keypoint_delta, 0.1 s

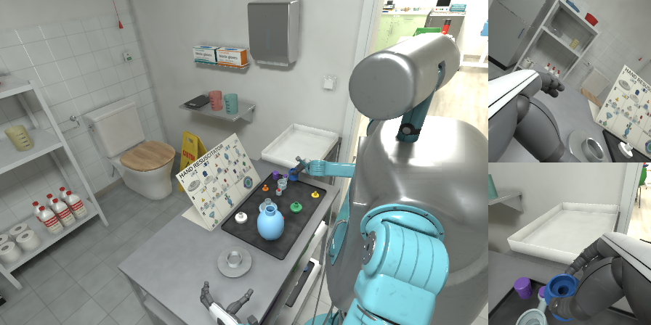R 200 821 1087, -60 71 36, 52 0 85, 24, tips 16 20 124, 15 72 125, 6 45 64. L -105 813 477, 18 17 97, 98 0 -19, 96, tips 15 25 115, 21 -119 116, 4 -120 117. Base. Camera 936, -4 57 82, 100 7 0

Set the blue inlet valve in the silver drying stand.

R480459485502500499482500476t500509499i501491499m500500500 L500500500t500500500i500500500m500501500 B500500500
